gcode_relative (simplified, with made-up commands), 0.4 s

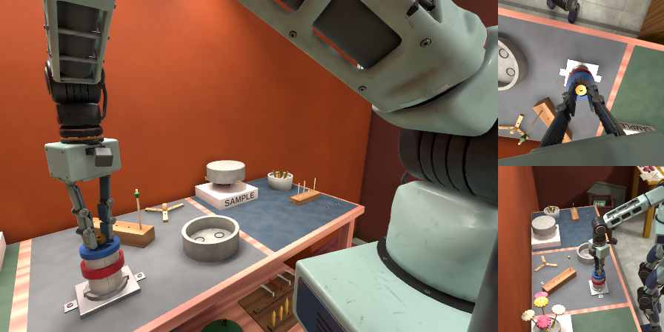R 383 436 138, 0 1 -100, -72 69 0, 22. Base. Camera -116 304 389, 91 -33 -26, -34 -94 1

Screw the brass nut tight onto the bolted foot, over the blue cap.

G91 G1 X-0.3 Y0.2 Z0.9 A-0.3 B0.2 C-2.5 S12.7
